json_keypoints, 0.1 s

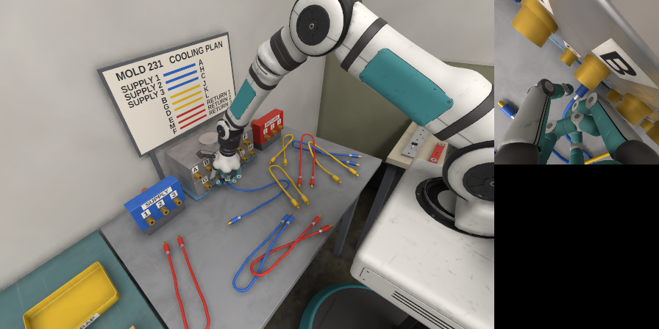R 694 75 64, 21 10 -97, -21 -97 -15, 28, tips 0 -22 147, -13 4 120, 13 18 147, -13 18 147, 20 7 92. Base. Camera 140 459 678, 57 -53 -63, -73 -68 -9
{"arm": {"points": [668.6, 62.4, 181.0, 699.0, 97.9, 67.9, 688.9, 51.4, 60.8], "thumb": [0.0, -22.2, 146.6], "index": [-13.5, 4.3, 119.5], "middle": [12.9, 18.1, 146.8], "ring": [-12.5, 17.7, 147.0], "little": [19.8, 7.2, 92.0]}, "base": [0.0, 0.0, 0.000]}

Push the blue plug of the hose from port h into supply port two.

{"arm": {"points": [649.0, 66.1, 198.5, 673.8, 103.7, 84.8, 670.3, 56.6, 78.4], "thumb": [0.0, -22.0, 146.4], "index": [-15.2, 4.9, 116.9], "middle": [13.1, 18.2, 146.8], "ring": [-12.3, 18.5, 146.6], "little": [20.2, 6.8, 93.8]}, "base": [0.1, -0.1, 0.000]}
